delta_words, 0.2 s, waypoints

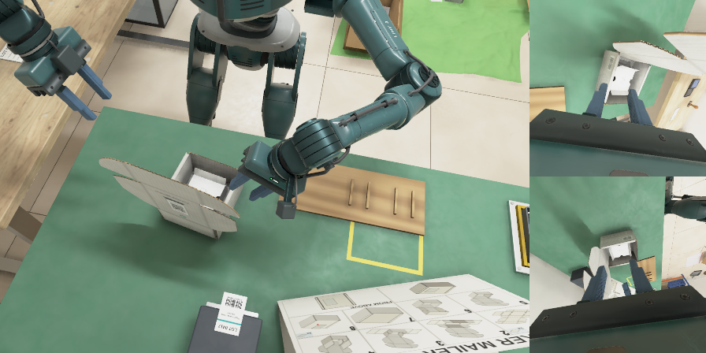R -286 553 445, 40 90 -14, 35 -1 94, 40. L -18 660 331, -53 85 5, -82 -53 23, 36. Base. Camera 829, 3 88 48, 100 -3 0

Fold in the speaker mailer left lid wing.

R right 17 up 38 near 40 tipaway 0 L right 41 up 22 near 33 tipaway 5 ccw 3 tipleft 14 close 2
